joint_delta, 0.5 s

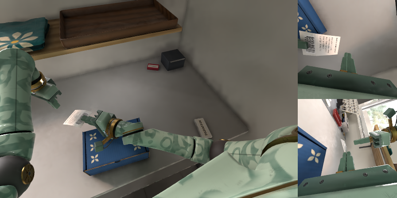R joints 20 15 -49 99 -5 -21 125, 501 45 142, 75 64 -17, 13 11 99, 0. L joints 57 -7 -10 62 57 -139 17, 602 130 167, 6 -2 -100, 76 65 3, 0. Torso joints 333. Base. Camera 136 -36 622, 55 -29 -78, -47 -88 0

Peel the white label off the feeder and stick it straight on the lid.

R500500500500500500500499 B463580377
